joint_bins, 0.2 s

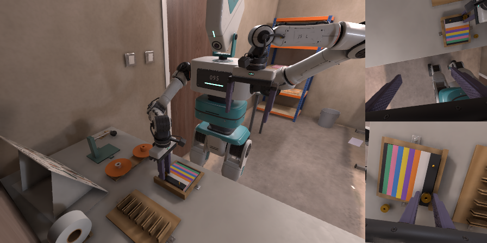R joints 55 5 -54 76 46 -108 136, 500 -32 56, 0 -1 -100, 99 11 0, 32. L joints -22 130 56 123 135 -89 60, 304 216 349, 0 0 -100, 0 -100 0, 128. Torso joints 382. Base. Camera 904 367 623, -71 -52 -47, -59 80 0

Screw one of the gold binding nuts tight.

136 132 116 126 142 135 48 63 128 128 128 128 128 128 128 255 128 128 128 128
